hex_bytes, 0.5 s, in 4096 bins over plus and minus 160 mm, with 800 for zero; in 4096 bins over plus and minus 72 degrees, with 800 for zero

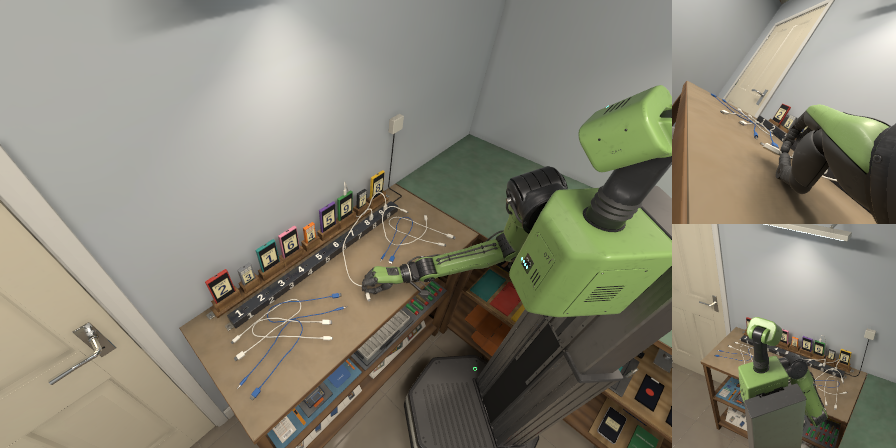R 73 1024 673, -70 71 -11, -70 -71 -6, 0, tips 17 38 107, 20 52 109, 7 45 64, -10 43 57. Base. Camera 1041, -2 72 70, 100 3 0

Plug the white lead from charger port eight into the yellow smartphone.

7F28147878048137EFE387F66EB85D7D79438567FD7F18768007DF86D800800800
